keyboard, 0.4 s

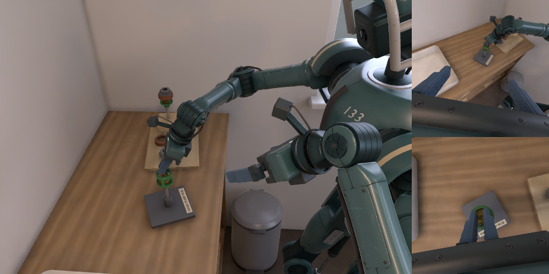R -158 728 811, -46 89 -1, -2 -1 100, 12. L 75 457 513, -54 63 55, 76 9 65, 110. Base. Camera 905, -2 61 79, 100 4 0

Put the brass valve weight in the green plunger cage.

R> d1 f4 s1 z15
